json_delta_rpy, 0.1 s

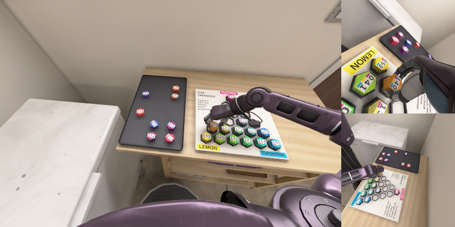R 387 -216 901, 0 0 -100, 19 98 0, 31, tips 12 17 105, 20 60 106, 5 60 105, -9 35 48, -18 34 44. Base. Camera 122 -9 1385, 57 -4 -82, -8 -100 0

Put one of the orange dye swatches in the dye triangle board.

{"arm": {"position": {"x": 0.7, "y": 0.5, "z": -3.2}, "rotation": {"roll": 0.0, "pitch": 0.0, "yaw": 0.3}, "grip": 0.19}}
